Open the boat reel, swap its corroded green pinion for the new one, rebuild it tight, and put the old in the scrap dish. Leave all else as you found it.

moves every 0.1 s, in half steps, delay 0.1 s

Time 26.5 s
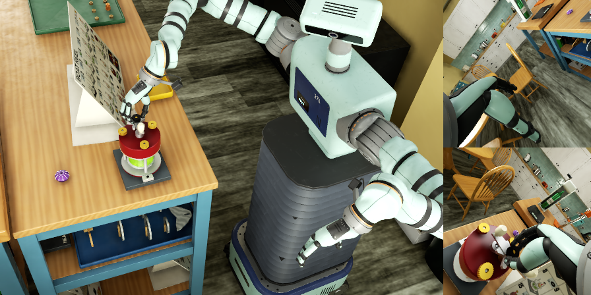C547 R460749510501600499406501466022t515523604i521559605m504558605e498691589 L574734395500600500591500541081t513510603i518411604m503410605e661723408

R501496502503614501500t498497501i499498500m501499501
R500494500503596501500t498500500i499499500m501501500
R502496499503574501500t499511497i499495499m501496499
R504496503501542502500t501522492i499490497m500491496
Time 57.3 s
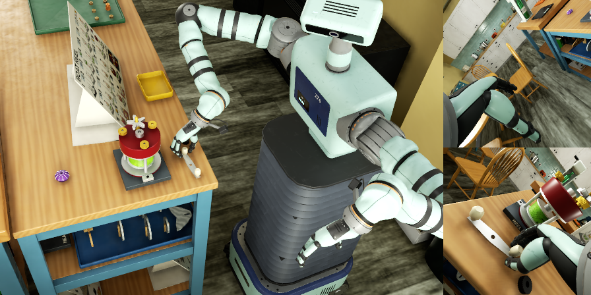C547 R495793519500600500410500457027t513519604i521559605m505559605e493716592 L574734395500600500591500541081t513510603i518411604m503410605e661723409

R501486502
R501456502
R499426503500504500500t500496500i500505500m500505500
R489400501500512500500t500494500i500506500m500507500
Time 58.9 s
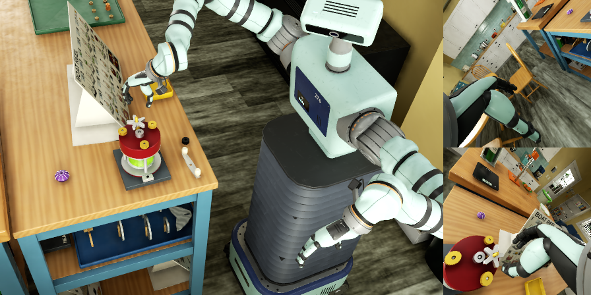C547 R460739512501600501405501532042t513512604i520567605m505567605e501684577 L574734395500600500591500541081t513510603i518411604m503410605e661723409

R497530504
R504516503
hold
hold
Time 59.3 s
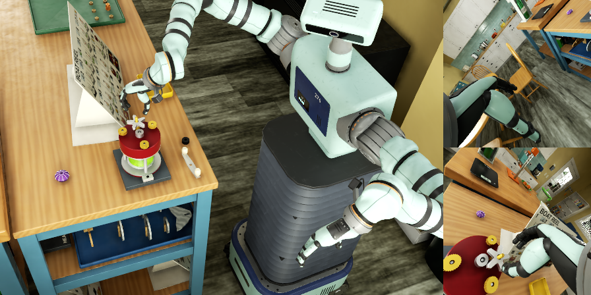C547 R459744512500600500405500533042t513512604i520567605m505567605e500686577 L574734395500600500591500541081t513510603i518411604m503410605e661723409

hold
hold
R500518504
R500538504
R501538502
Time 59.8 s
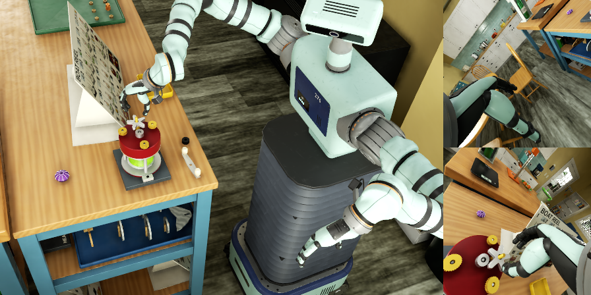C547 R459747512500600500405500532042t513512604i520567605m505567605e499688576 L574734395500600500591500541081t513510603i518411604m503410605e661723409

R502532504t500503500i500498500m500498500
R502520504t500509500i500492500m500492500
R502510504i500491500m500491500
Rt500505500i500498500m500498500
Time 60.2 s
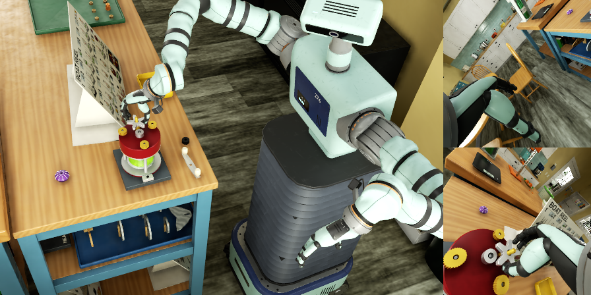C547 R459753512500600500405500532034t512516604i520562605m505563605e498690576 L574734395500600500591500541081t513510603i518411604m503410605e661723409

Rt501510498i500496499m500497498
Rt501513497i499496499m500495498
Ri499495499
Rt501512498i500495499m500494499
Rm500493499
Rt501512497i500495499
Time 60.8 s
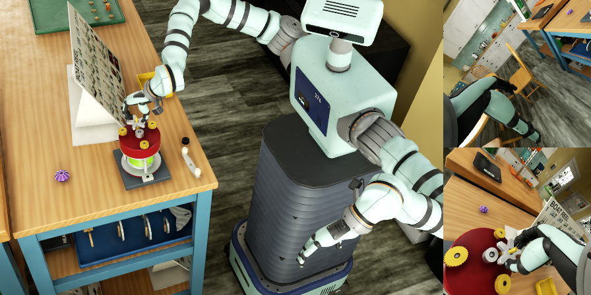C547 R459754512500600500405500532026t513521604i520558605m506560605e498691576 L574734395500600500591500541081t513510603i518411604m503410605e661723409

Rt501513497m500492498
R499498503500494500500
R498498501500470500500
R496498502500446500500t501516496i500494499m499492498
R496498500500434500500t500518495i501493499
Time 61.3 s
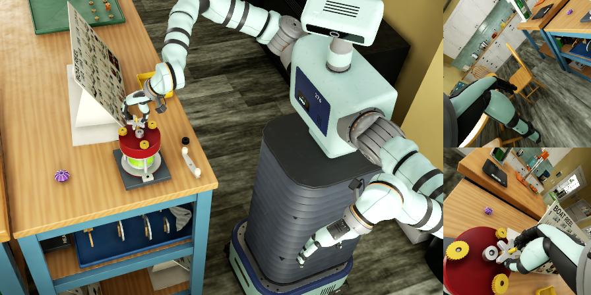C547 R459754513500600500401500512025t516520604i518558605m506557604e497693582 L574734395500600500591500541081t513510603i518411604m503410605e661723409

R495498498500430500500t497521494i501491498
R495498496497430499500
R496498497497434499500t497516496i500493499
R498498501498458501500t501505499i500498500m500497499
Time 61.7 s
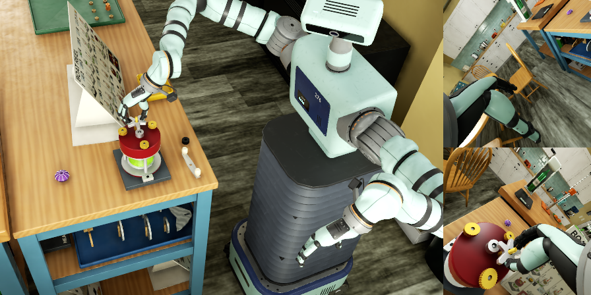C547 R458754512501600500408500462025t512521604i519557605m506559605e496700593 L574734395500600500591500541081t513510603i518411604m503410605e661723409

Rt503499500i500501500m500499500
R501498502500498500500t503499500i500502500m500501500
Rt502499500i500503500m499502500
Rt502498500i500504500m499502500
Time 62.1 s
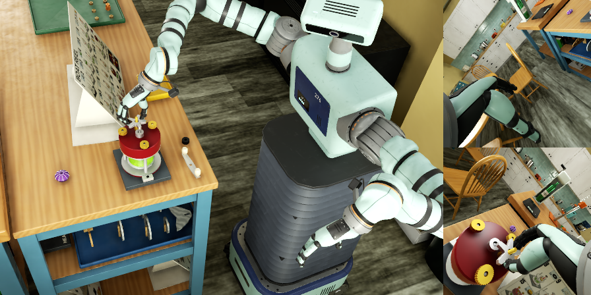C547 R458754512500600500410500456029t514518604i519559605m506560605e497700595 L574734395500600500591500541081t513510603i518411604m503410605e661723409

R501498502t502495500i500507500m500506500
Rt501489500i500511500m500510500
Rt500488500i501508500
Rt498490499i501505500
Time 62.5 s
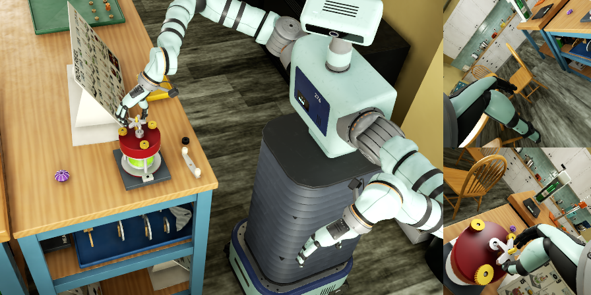C547 R458754512500600500410500456047t515509605i519569605m505569605e496700595 L574734395500600500591500541081t513510603i518411604m503410605e661723409

Rt498497500
Rt499501500
Rt499503500
hold
R498498501
R496498500
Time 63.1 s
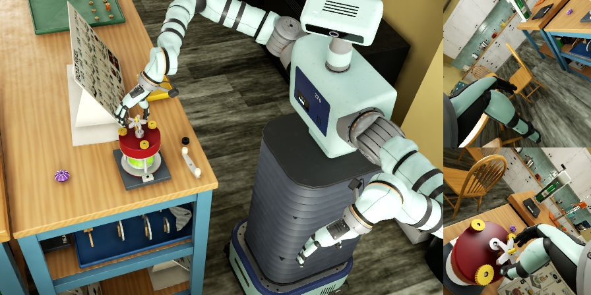C547 R458754512500600500410500456050t513508604i520570605m505571605e496700594 L574734395500600500591500541081t513510603i518411604m503410605e661723409

R496496500
R496496500
R496498502
R496498502
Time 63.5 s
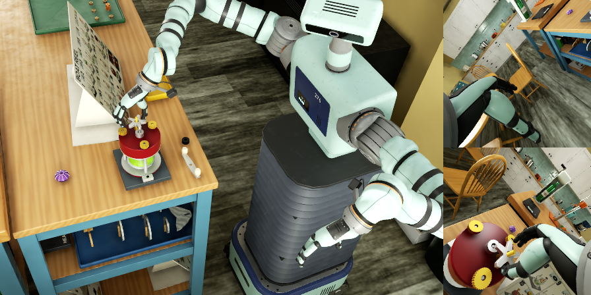C547 R456754511500600500410500456050t513508604i520570605m505571605e496701594 L574734395500600500591500541081t513510603i518411604m503410605e661723409

R496496502
R493496504
R490498507
R481498507
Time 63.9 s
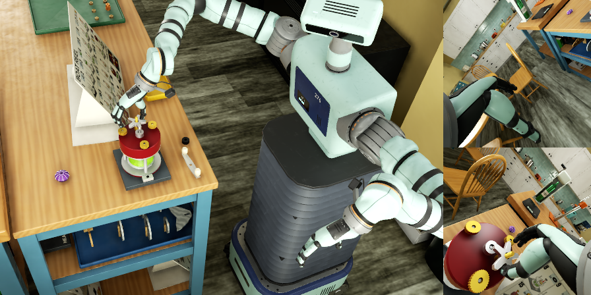C547 R455754511500600500410500456051t513506604i520570605m505571605e496701594 L574734395500600500591500541081t513510603i518411604m503410605e661723409

R476498506
R475498499t499503501
R477498490t499504501
R482498482t499505501
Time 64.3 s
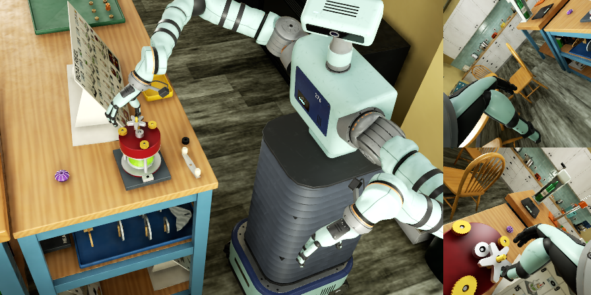C547 R450754511500600500410500456053t513504604i520570605m505571605e495702591 L574734395500600500591500541081t513510603i518411604m503410605e661723409

R491496478t500506500
R499496476t502506500
R505496475
R513496477t504504500
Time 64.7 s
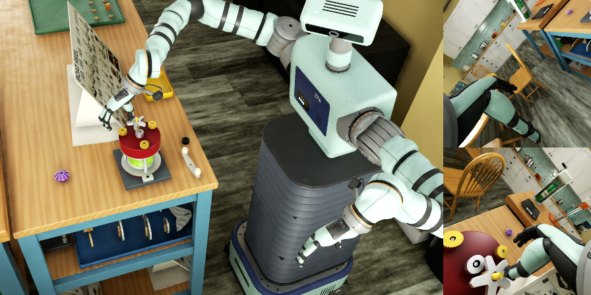C547 R448754506500600500410500456049t510509605i520570605m505571605e494703586 L574734395500600500591500541081t513510603i518411604m503410605e661723409

R522496482
R528496488t504500500
R529496496t504498500
R529498508t504496500
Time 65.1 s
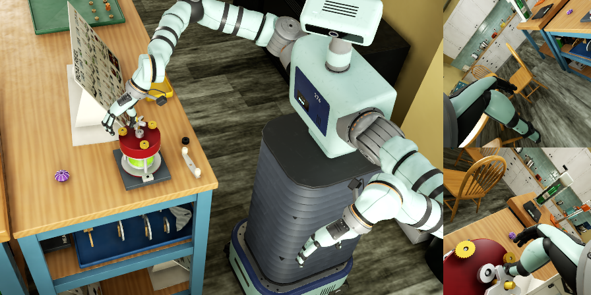C547 R452753502500600500410500456044t512514604i520570605m505571605e495702585 L574734395500600500591500541081t513510603i518411604m503410605e661723409

R526498516t503495500
R521498523t501493500e504490516
R514498527t499493500
R504496529t498493500
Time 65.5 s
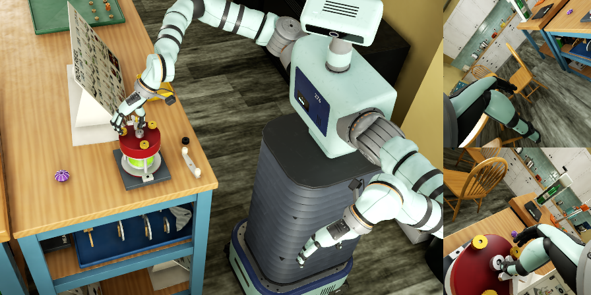C547 R457754505500600500410500456047t517511604i520570605m505571605e496700589 L574734395500600500591500541081t513510603i518411604m503410605e661723409

R498496530t497494500
R490498528t496496500
R483498524t495497500
R477496516t495499500
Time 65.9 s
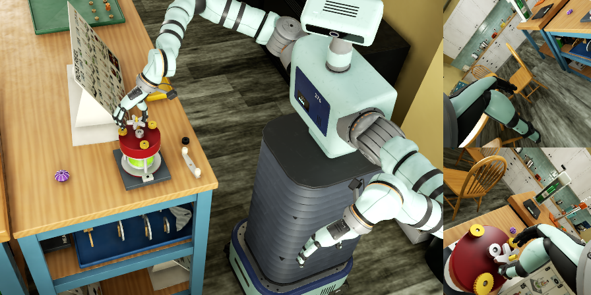C547 R456753510500600500410500456053t516505605i520570605m505571605e496700593 L574734395500600500591500541081t513510603i518411604m503410605e661723409

R473496509t495501500
R475498499t496503500
R478498491t497505500
R481496485t498506500
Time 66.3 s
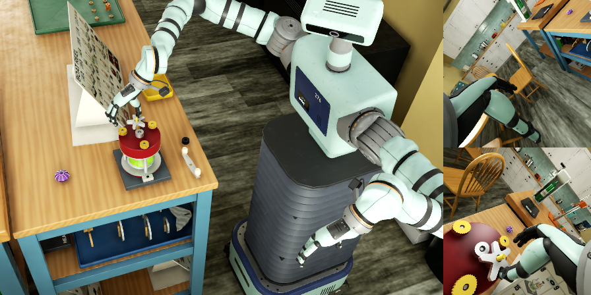C547 R450753511500600500410500456055t511503604i520570605m505571605e496702592 L574734395500600500591500541081t513510603i518411604m503410605e661723409

R487496480t499507500
R494498476t501507500
R502498474t503507500
R513496477t504506500
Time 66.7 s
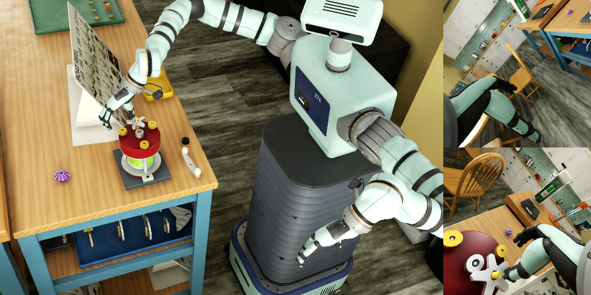C547 R447753506500600500410500456051t508507604i520570605m505571605e495703586 L574734395500600500591500541081t513510603i518411604m503410605e661723409

R521496480t505504500
R525496487t505501500
R527496495t505499500
R518498500t505497500
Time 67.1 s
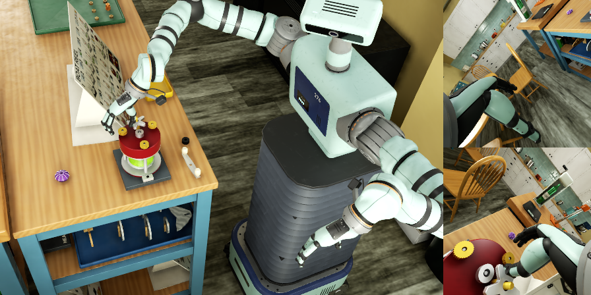C547 R451753502500600500410500456044t511514604i520570605m505571605e495702584 L574734395500600500591500541081t513510603i518411604m503410605e661723409

R508498503t504495501
Rt502494501
Rt501493501
Rt500494500
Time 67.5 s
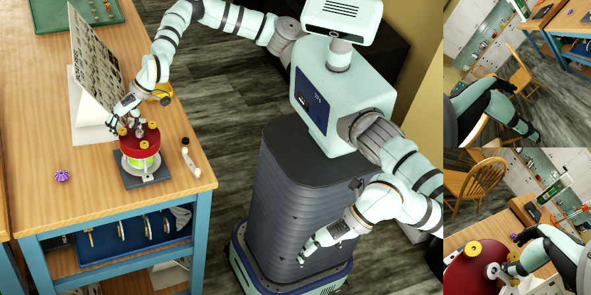C547 R453753502500600500410500456047t515511605i520570605m505571605e495701584 L574734395500600500591500541081t513510603i518411604m503410605e661723409

R508498507t499494500
R520498512
R524496519
R519496524t498495499
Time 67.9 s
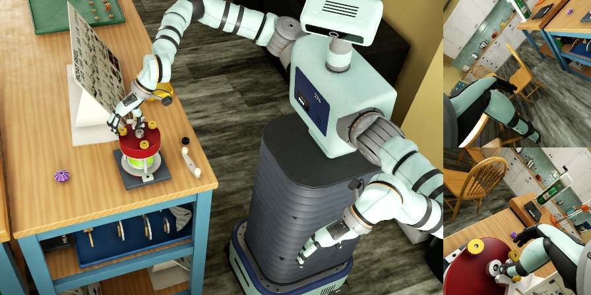C547 R455753503500600500410500456049t515508605i520570605m505571605e495701587 L574734395500600500591500541081t513510603i518411604m503410605e661723409

R510496528
R500498531t497497499
R492498529t496498500
R486496525t496500500
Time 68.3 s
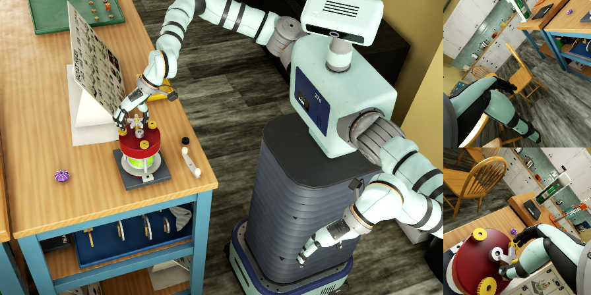C547 R457753509500600500410500456053t515505604i520570605m505571605e496700592 L574734395500600500591500541081t513510603i518411604m503410605e661723409

R481496519t496501500
R475498513t496502500
R473498505t496503500
R476496497t496504500
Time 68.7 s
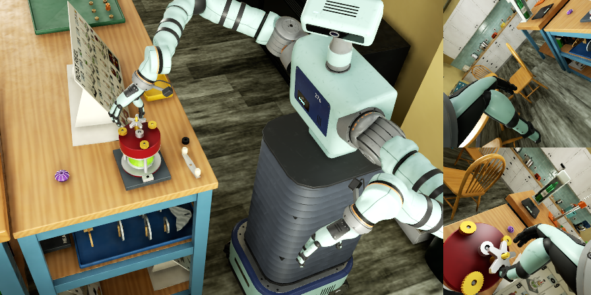C547 R452753512500600500410500456054t513504604i520570605m505571605e496702593 L574734395500600500591500541081t513510603i518411604m503410605e661723409

R478496489t498505500
R484498481t499506500
R493498477t501507501
R499496476e497498472
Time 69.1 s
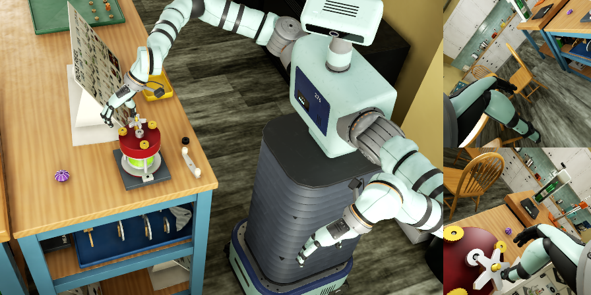C547 R448753508500600500410500456053t509505604i520570605m505571605e495703588 L574734395500600500591500541081t513510603i518411604m503410605e661723409

R508496476t504506501e498496474
R516496478e499498480
R523496484t505503500e500496487
R527496491t506500500
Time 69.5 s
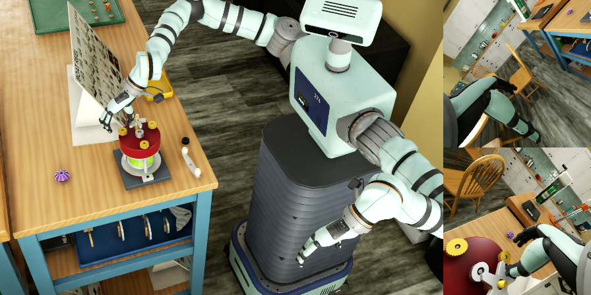C547 R449753503500600500410500456045t509512605i520570605m505571605e495701584 L574734395500600500591500541081t513510603i518411604m503410605e661723409

R529498499t506497500
R529496508t505495500
R524496517t503494500
R519498524t501493500
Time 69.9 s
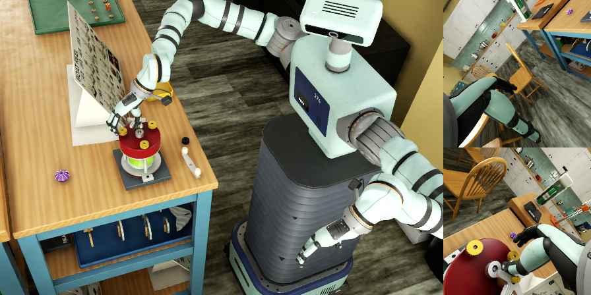C547 R455753503500600500410500456045t516513605i520570605m505571605e495700586 L574734395500600500591500541081t513510603i518411604m503410605e661723409

R513498529t499493500
R505498531t497493500
R497498529t496495500
R489496526t495496499
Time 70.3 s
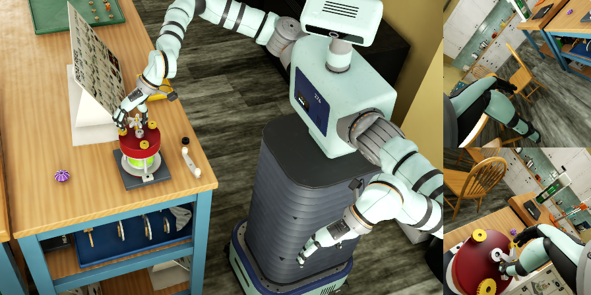C547 R457753508500600500410500456050t517507605i520570605m505571605e496700592 L574734395500600500591500541081t513510603i518411604m503410605e661723409

R480496522t494498499
R476498515
R474498507t495502500
R474496498t496503500
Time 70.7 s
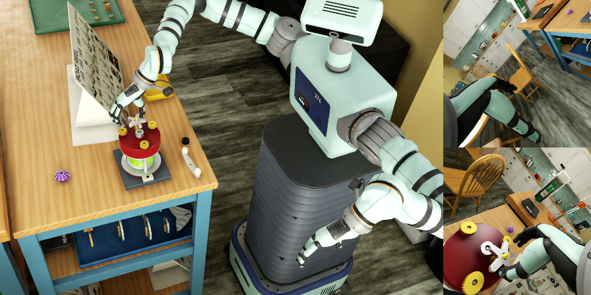C547 R453753512500600500410500456055t513503604i520570605m505571605e496701593 L574734395500600500591500541081t513510603i518411604m503410605e661723409

R477496490t497504500
R483498484t498506500
R491498478
R496496475t501507501
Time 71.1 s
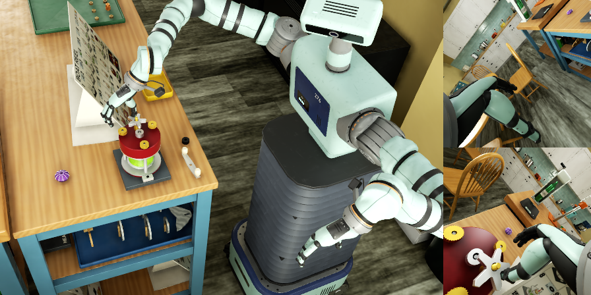C547 R448753509500600500410500456054t509504604i520570605m505571605e495702588 L574734395500600500591500541081t513510603i518411604m503410605e661723409

R505496475t503507501
R513496477t505506501
R520496483t506504501
R527498491t506501500
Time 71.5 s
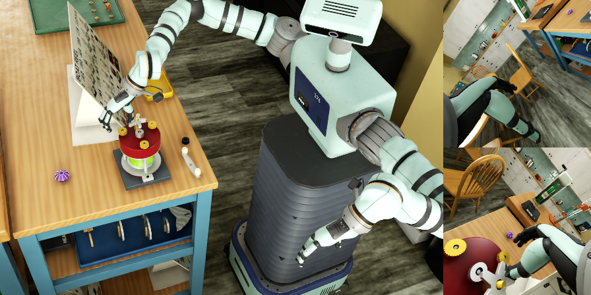C547 R449752503500600500410500456047t509511604i520570605m505571605e495702584 L574734395500600500591500541081t513510603i518411604m503410605e661723409

R530498498t506499500
R530498505t505497500
R525496514t503495500
R521496523t501493500
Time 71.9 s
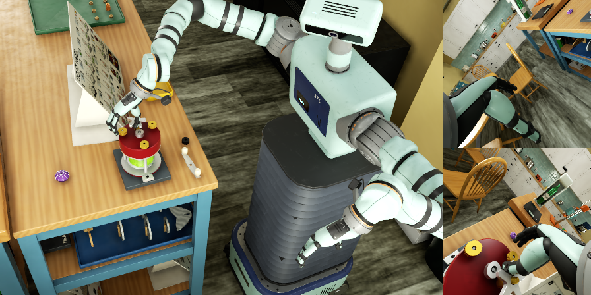C547 R455752503500600500410500456044t515514604i520570605m505571605e495700586 L574734395500600500591500541081t513510603i518411604m503410605e661723409

R514498527t500493500
R507498530t498493500e505492522
R498496530t497494500
R490496528t496495500
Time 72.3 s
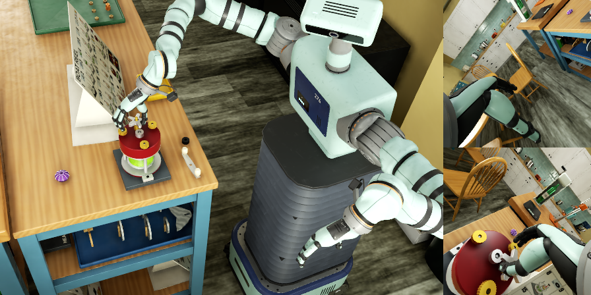C547 R457752507500600500410500456048t517509605i520570605m505571605e496699590 L574734395500600500591500541081t513510603i518411604m503410605e661723409

R487498523t495496500
R488498515t497500500
R492496506t498502500
Rt500503500
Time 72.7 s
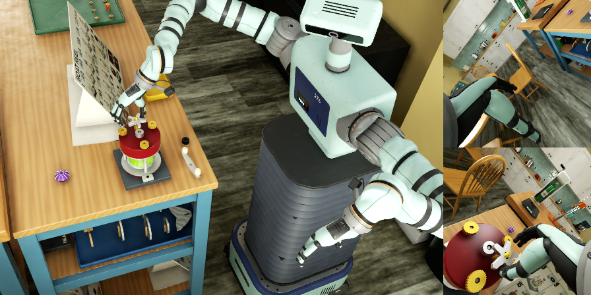C547 R454752512500600500410500456053t513505605i520570605m505571605e496700594 L574734395500600500591500541081t513510603i518411604m503410605e661723409

Rt500503500
hold
Rt500502500
R502498504500498500500t500504500i500496500m500496500
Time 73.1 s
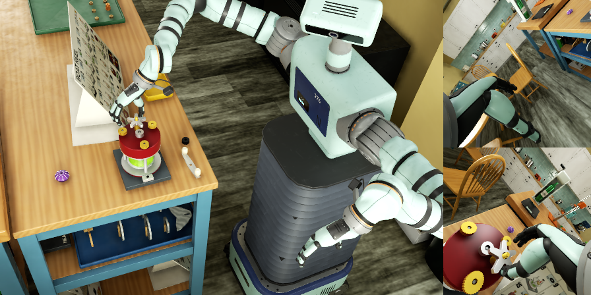C547 R454752511500600500410500456051t513507605i520570605m505571605e496700594 L574734395500600500591500541081t513510603i518411604m503410605e661723409

R506498503500494500500t500509500i500490500m500490500
R511496503500492500500t500508500i500488500m500488500
R513496502500490500500t500498500i500489500m500488500
R512496501500490500500t500502500i500502500m500502500
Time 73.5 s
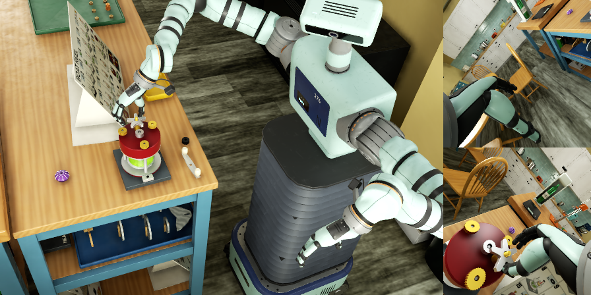C547 R455752512500600500412500453037t512513605i520562605m505563605e497700595 L574734395500600500591500541081t513510603i518411604m503410605e661723409

R512496501500490500500t501512498i500497499m500497498
R512496501498492501500t501519497i499496499m500495498
Rt501511499i500496500m500496499
R504496503500492500500i500498500m500494499
